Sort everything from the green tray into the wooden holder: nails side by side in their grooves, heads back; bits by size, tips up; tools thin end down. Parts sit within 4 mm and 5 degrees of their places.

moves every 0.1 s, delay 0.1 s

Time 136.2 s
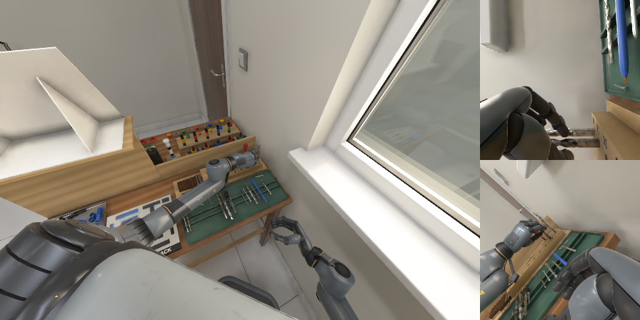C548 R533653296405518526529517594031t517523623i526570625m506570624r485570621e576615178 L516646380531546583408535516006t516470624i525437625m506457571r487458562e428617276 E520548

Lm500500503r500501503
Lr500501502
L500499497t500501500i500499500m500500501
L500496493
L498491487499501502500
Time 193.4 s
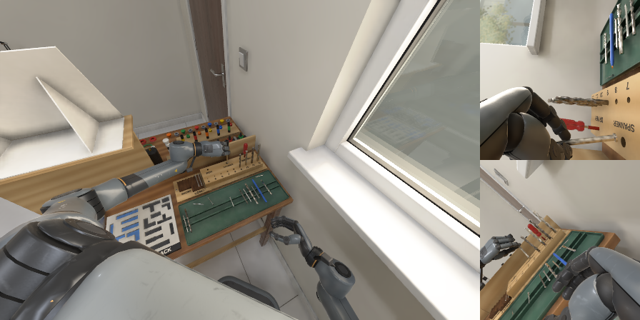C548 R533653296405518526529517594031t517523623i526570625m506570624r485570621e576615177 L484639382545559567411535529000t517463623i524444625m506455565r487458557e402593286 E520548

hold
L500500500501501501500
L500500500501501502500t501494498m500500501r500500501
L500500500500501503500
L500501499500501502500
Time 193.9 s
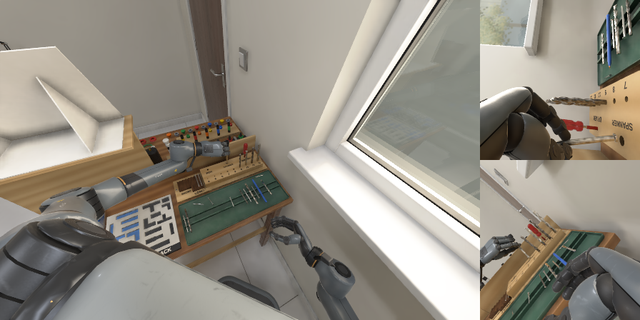C548 R533653296405518526529517594031t517523623i526570625m506570624r485570621e577615177 L484639382544560567410533530000t517463623i524444625m506455565r487458558e402592287 E520548

L500501499501501502500
hold
L500501500500500501500
L500502500
L500502500
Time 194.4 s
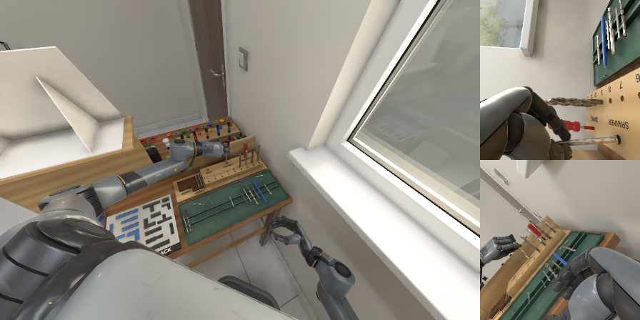C548 R533653296405518526529517594031t517523623i526570625m506570624r485570621e576615177 L484640382543561567410530531000t517463623i524444625m506455566r487458558e402591287 E520548

L500502500
L500502500
L500502499
L500502499
L500502500
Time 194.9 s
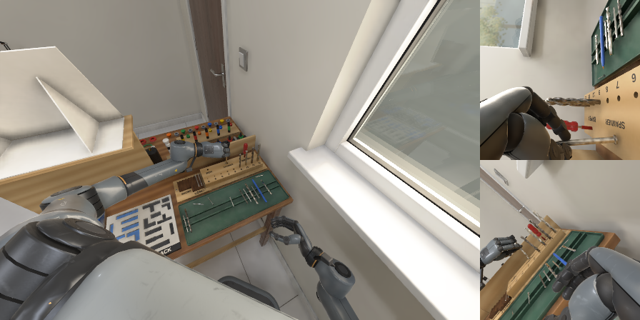C548 R533653296405518526529517594031t517523623i526570625m506570624r485570621e576615177 L484641382543561567410530531000t517463623i524444625m506455566r487458558e402592287 E520548

L500500500
hold
hold
hold
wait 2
L499499500
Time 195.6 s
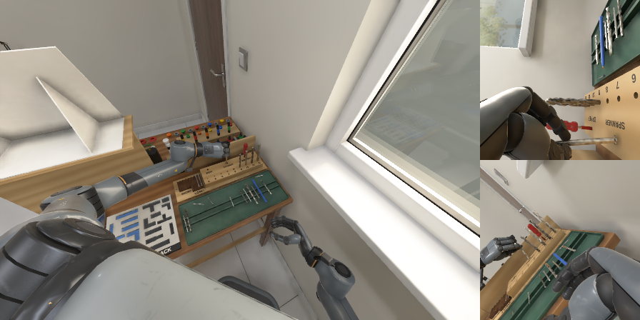C548 R533653296405518526529517594031t517523623i526570625m506570624r485570621e576615177 L484641382543561567410530531000t516463623i524444625m506455566r487458558e402592287 E520548

hold
hold
hold
L501499501
L502500502
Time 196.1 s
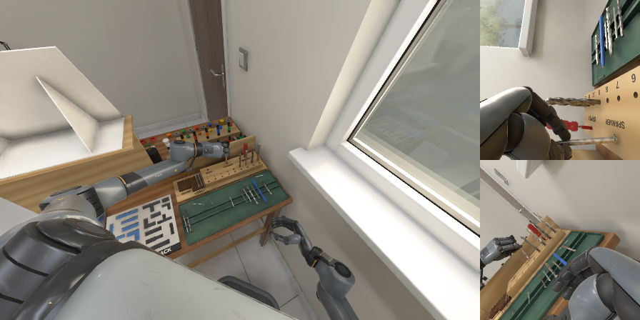C548 R533653296405518526529517594031t517523623i526570625m506570624r485570621e576615177 L484641382543561567410530531000t517463623i524444625m506455566r487458558e402591287 E520548

L502500502
L501500502
L501500502
L502500502
L502500502
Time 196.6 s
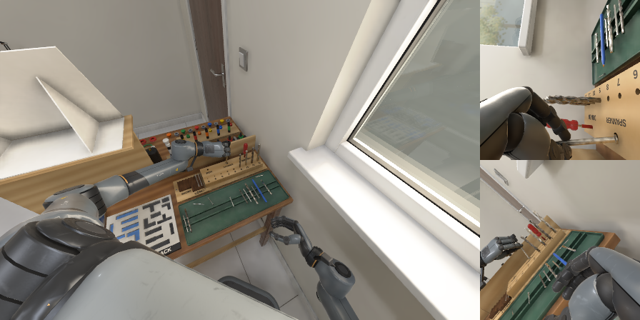C548 R533653296405518526529517594031t517523623i526570625m506570624r485570621e577615177 L484641383543561566410530531000t517463623i524444625m506455566r487458558e403592288 E520548

L502500503
hold
L501500502
L501501502
L501502501
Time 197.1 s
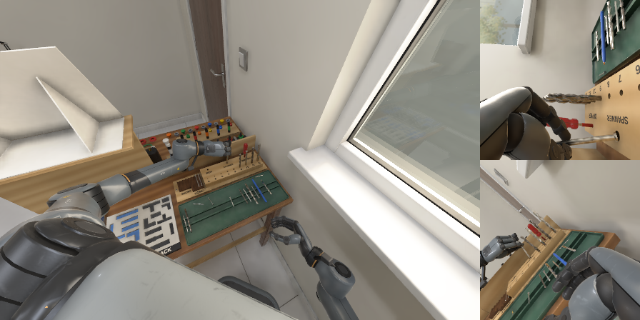C548 R533653296405518526529517594031t517523623i526570625m506570624r485570621e577615177 L485641384543561567410530531000t517463623i524444625m506455566r487458558e404592289 E520548

hold
L500502499501500499500
L499503498502500499500
L498503497503500499500
L498503496504500498500
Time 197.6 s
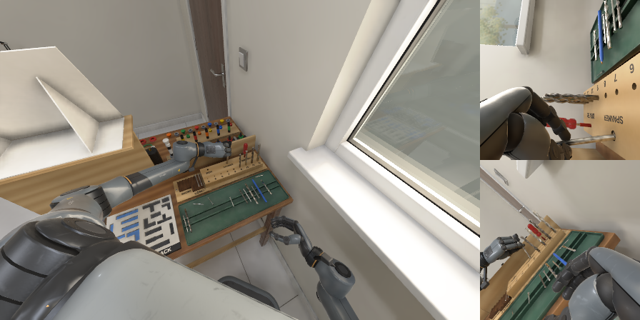C548 R533653296405518526529517594031t517523623i526570625m506570624r485570621e576615177 L485642384544559568410530532000t517463623i524444625m506455566r487458558e405593289 E520548

L499503495504500497500
L499503495504500497500
L498503495505500498500
L498503495505500498500
L498503496504500497500
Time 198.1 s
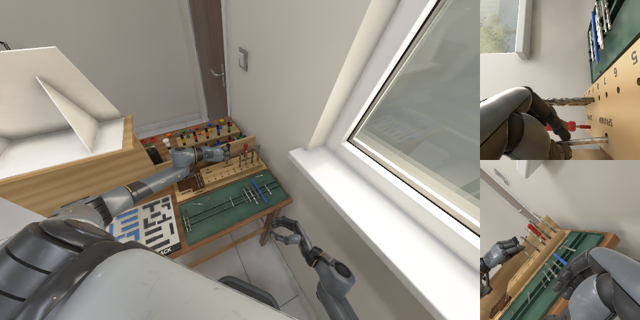C548 R533653296405518526529517594031t517523623i526570625m506570624r485570621e576615177 L484644382546551572412531535000t517463623i524444625m506455566r487458558e405598284 E520548

L498503496504500497500
L498503496504500498500
L499503497503499499500
L499503498502499499500
L499502498502500499500
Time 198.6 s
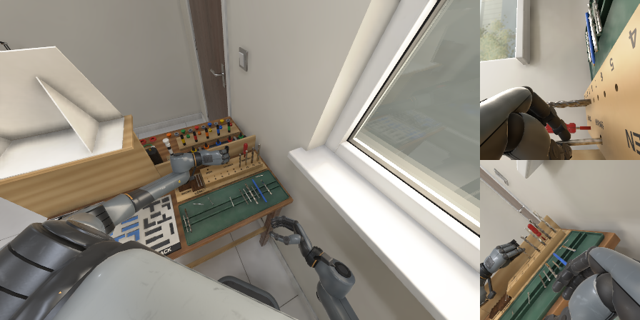C548 R533653296405518526529517594031t517523623i526570625m506570624r485570621e577615177 L483645380548544576413533536000t517463623i524444625m506455566r487458558e406602280 E520548

L500503498
L500503499
L500503500
L500502500
L500502500
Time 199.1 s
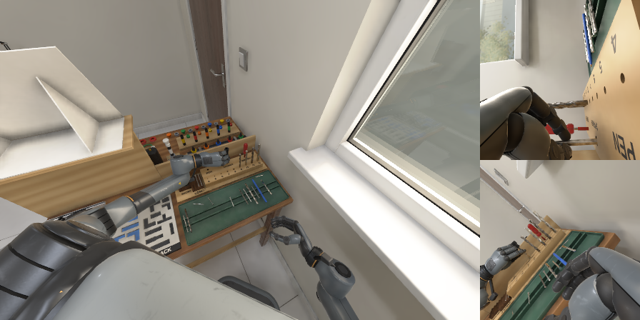C548 R533653296405518526529517594031t517523623i526570625m506570624r485570621e577615177 L483647380548543576413533537000t517463623i524444625m506455566r487458558e407603279 E520548

hold
L500501500
L500501500
L500502500
hold
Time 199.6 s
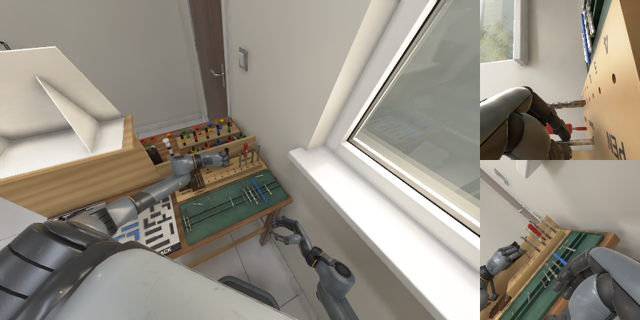C548 R533653296405518526529517594031t517523623i526570625m506570624r485570621e576615177 L483648380548543576413533537000t517463623i524444625m506455566r487458558e408604279 E520548

L500501500
L500502500
L500503500
hold
L500500500t502492498i499508497r500500499
Lm500500499
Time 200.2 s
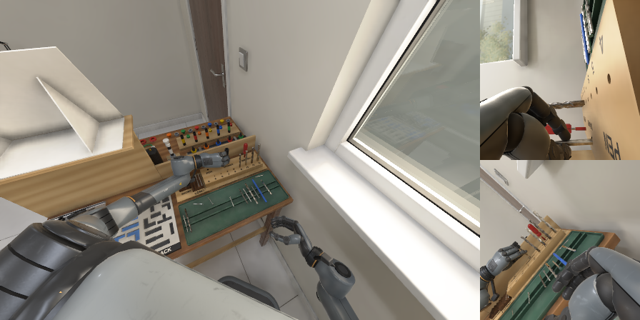C548 R533653296405518526529517594031t517523623i526570625m506570624r485570621e576615178 L483648380548543576413533537000t516462623i524444625m506455566r487458558e408604279 E520548

Lm500500498
L500500500r500500499
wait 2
Lt502495499i499507498m500500501
L499500499r500500501
Lt503495499
